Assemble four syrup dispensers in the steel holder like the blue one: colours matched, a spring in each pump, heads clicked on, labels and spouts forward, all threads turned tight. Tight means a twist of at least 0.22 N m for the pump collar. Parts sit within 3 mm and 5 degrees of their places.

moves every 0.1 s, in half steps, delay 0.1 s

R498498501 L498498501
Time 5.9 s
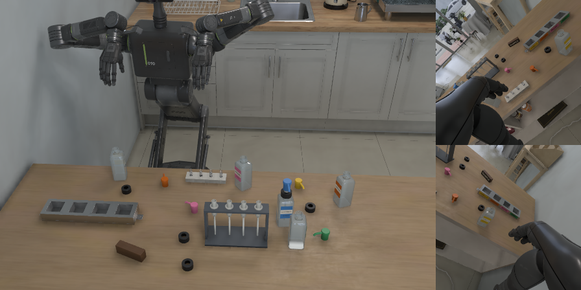C535 R393707669499600500482500402096t515488623i521606624m504606625r487607622l472604602e325682718 L478708659500600500519500598096t515512623i521394624m504394625r487393622l472396602e544664733

hold
Ri501500500r500489501l500498501
Ri502500500m501500500r500458494l502476507
Ri502500500m502500500r502437467l506446496
Rm502500500r503449447l507439468
Rr502476456l505461455
Rr501496479l501489465
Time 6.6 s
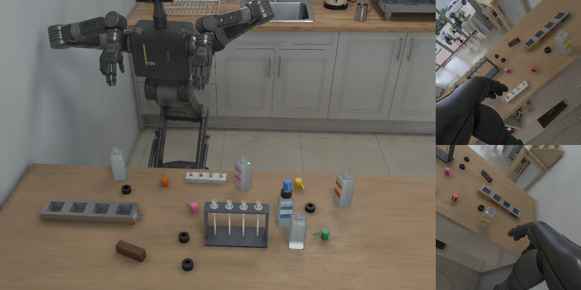C535 R393707669499600500482500402096t515488623i523606624m506606625r490540580l478541587e325682718 L478708659500600500519500598096t515512623i521394624m504394625r487393622l472396602e544664733

Rl500501484
Rr500500498l500501494
Rr500501496l501500497 B502501501
B506505504
R498500501r500500498 L498498501 B511511509
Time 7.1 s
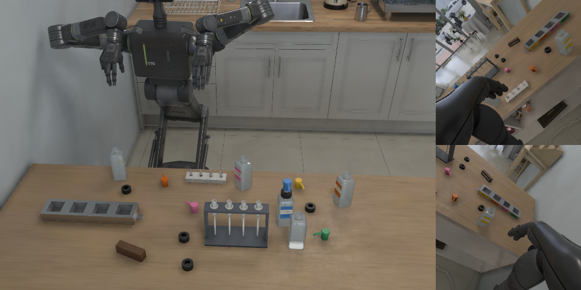C535 R393707669499600500482500402096t515488623i523606624m506606625r490539568l479539561e325682717 L478708659500600500519500598096t515512623i521394624m504394625r487393622l472396602e544664732

Rr500500499 B517517514
B523523518
B528527521
B533531524
B537536528
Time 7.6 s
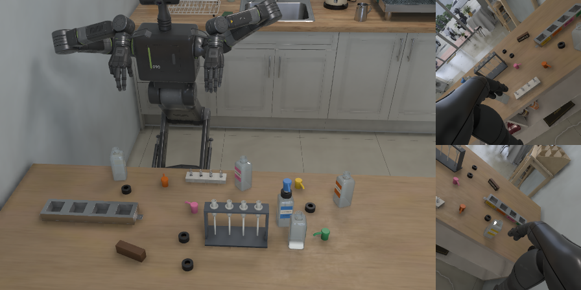C535 R409707654499600500488500401096t515488623i523606624m506606625r490540566l479539560e341682694 L494708649500600500512500599096t515512623i521394624m504394625r487393622l472396602e558664725

B540540531
B543543534
B545545536
B548548537
B549549538
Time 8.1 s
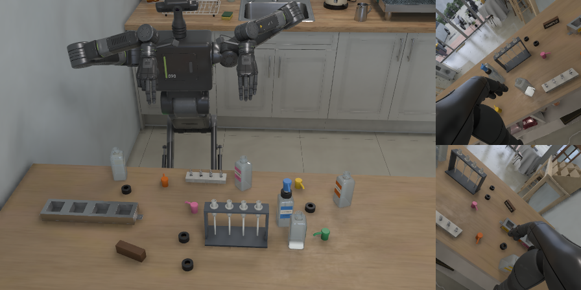C535 R439707628499600500499500400096t515488623i523606624m506606625r490540566l479539560e364682664 L524708633500600500501500600096t515512623i521394624m504394625r487393622l472396602e577664717

B549549538
B549550539
B549549539
B548548537
B546546536
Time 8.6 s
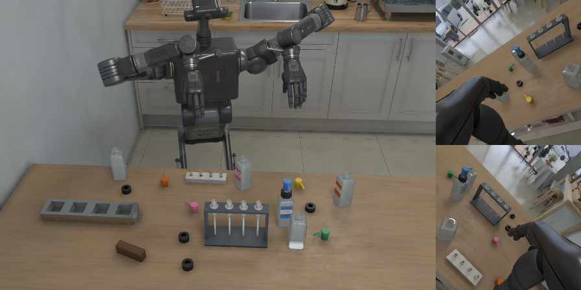C535 R483707600499600500514500401096t515488623i523606624m506606625r490540566l479539560e404682625 L567708618500600500486500599096t515512623i521394624m504394625r487393622l472396602e607664709

B544544534
B541540532
B538538530
B533533526
B529528522
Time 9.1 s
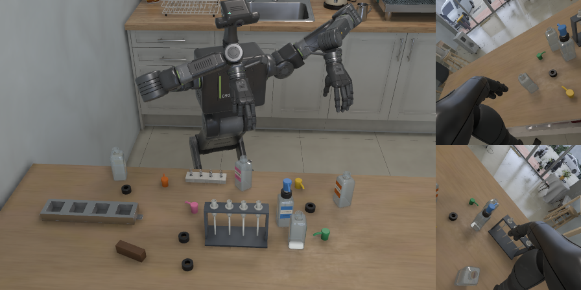C535 R528707580499600500528500404096t515488623i523606624m506606625r490540566l479539560e448682592 L608708609500600500473500596096t515512623i521394624m504394625r487393622l472396602e637664705

B525523519
B519518515
B513513510
B507507505
hold
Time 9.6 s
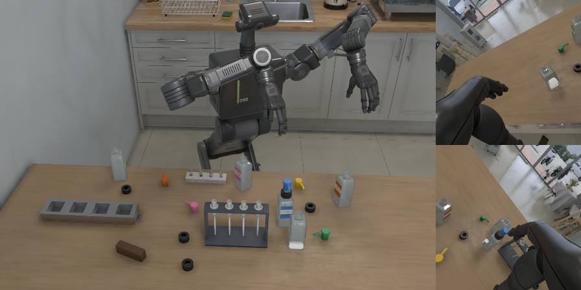C535 R546707574499600500533500406096t515488623i523606624m506606625r490540566l479539560e463682583 L625708607500600500467500595096t515512623i521394624m504394625r487393622l472396602e646663705

hold
hold
hold
hold
hold
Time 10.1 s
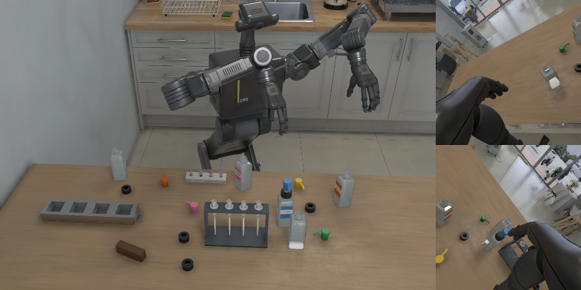C535 R546707574499600500533500406096t515488623i523606624m506606625r490540566l479539560e464682583 L625708608500600500467500595096t515512623i521394624m504394625r487393622l472396602e647663704

hold
hold
hold
hold
R498500501 L498500501
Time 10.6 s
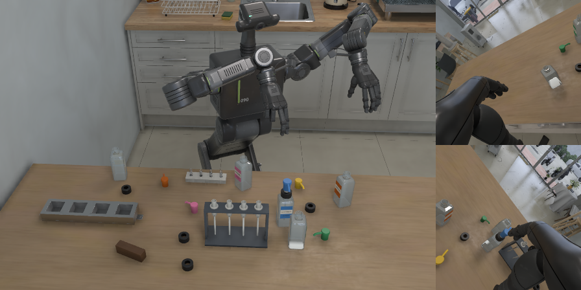C535 R547707574499600500533500406096t515488623i523606624m506606625r490540566l479539560e464682582 L625708608500600500467500594096t515512623i521394624m504394625r487393622l472396602e647664705

Re497494499 Le502488499
Re496488499 Le502478499
R497500499e494482500 Le504472499
R496504499e494484500 Le504474499
Re494480500 L497500499e503470497
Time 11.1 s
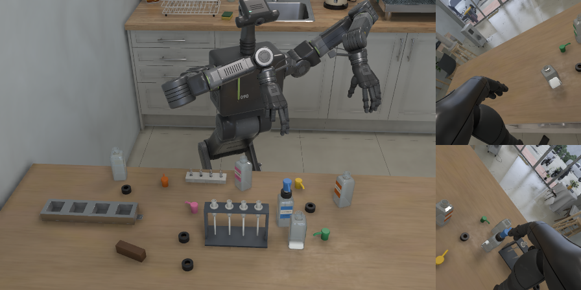C535 R547707574499600500533500406096t515488623i523606624m506606625r490540566l479539560e463680582 L626708608500600500467500594096t515512623i521394624m504394625r487393622l472396602e647660704

Re496480499 Le505468496
Re496478499 Le505466496
Re496478499 L498498501e505466496
Re497480499 Le505470496
R498498501e497484499 Le504474494
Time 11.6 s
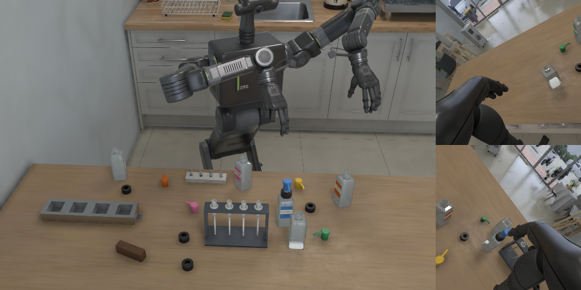C535 R547707574499600500533500406096t515488623i523606624m506606625r490540566l479539560e462674582 L626708608500600500467500594096t515512623i521394624m504394625r487393622l472396602e648651704

Re497486499 L496498501e504480494
R496496501 L496496501e503484497
hold
hold
R498498501
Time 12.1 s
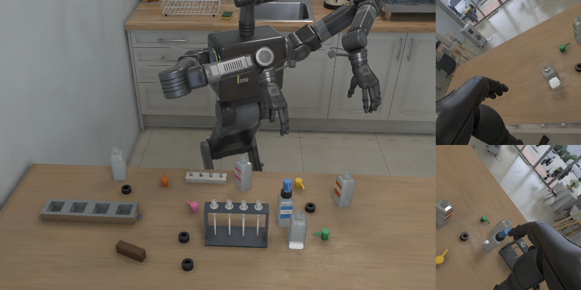C535 R547707574499600500533500406096t515488623i523606624m506606625r490540566l479539560e461671582 L625708608500600500467500594096t515512623i521394624m504394625r487393622l472396602e649646702

hold
hold
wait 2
R499500504502500499500
R504506511508500497500
R509512518515500495500e502502499
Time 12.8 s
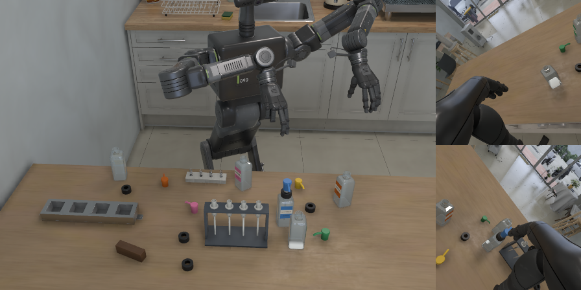C535 R547708575500600501533501406096t515488623i523606624m506606625r490540566l479539560e461671582 L625708608500600500467500594096t515512623i521394624m504394625r487393622l472396602e649646703

R515518524521502492500e506498500
R520522531524504491500e508498499
R523526541532504488500e504502499
R528526547539506486500e506506498
R531524555544510486500e508504497
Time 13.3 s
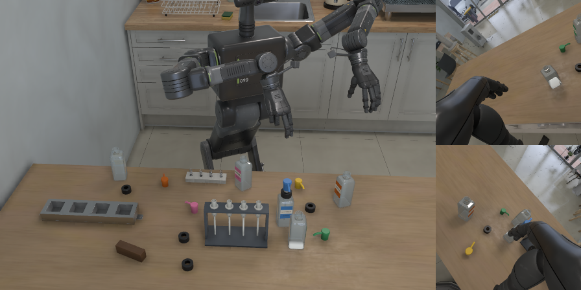C535 R553714584508597524531520407096t515488623i523606624m506606625r490540566l479539560e463671582 L626708608500600500467500594096t515512623i521394624m504394625r487393622l472396602e649646703

R535522562550516484500e512502498
R540516564558520483500e512504498
R544508567564524483500e512506498
R547500566569530484500e514508497
R554488561573538484500e514506497
